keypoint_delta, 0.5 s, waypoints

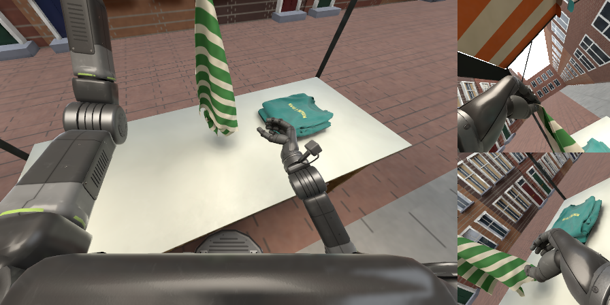R 123 366 373, -74 9 66, 67 0 74, 35, tips 15 22 124, 21 72 125, 4 71 125, -12 72 122, -27 74 109. L -66 29 504, 84 50 23, -48 87 -13, 0, tips 13 -44 124, 21 -50 125, 3 -48 126, -13 -47 122, -27 -49 110. Base. Head 0 54. Camera 1445, 0 81 58, 100 0 0

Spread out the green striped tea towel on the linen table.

R499499498498500497504500504t500500500i500500500m500501500l500500500 L499499498t504485494i499510496m501505497r500500500l500500500 B449492605 E499500
